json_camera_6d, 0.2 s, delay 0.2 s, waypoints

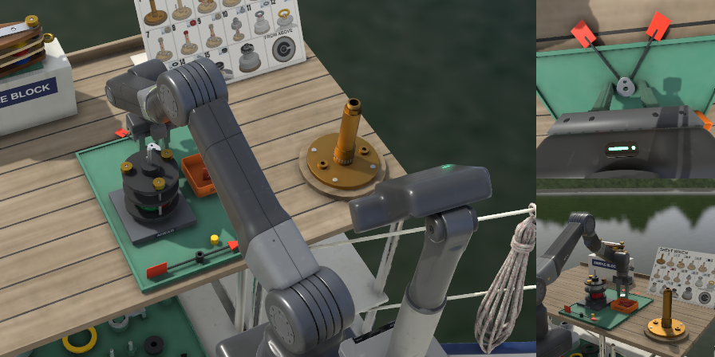R -268 -69 2094, -6 65 76, 89 -30 34, 46. Base. Camera 1580, 6 -65 -76
{"arm": {"position": [-0.268, -0.069, 2.094], "rotation": [-0.449, -0.698, 0.558, 0.891, -0.305, 0.336], "gripper": 0.046}, "base": [0.000, 0.000, 0.000]}

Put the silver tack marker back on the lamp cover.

{"arm": {"position": [-0.268, -0.069, 2.094], "rotation": [-0.441, -0.701, 0.561, 0.895, -0.298, 0.332], "gripper": 0.006}, "base": [0.000, 0.000, 0.001]}
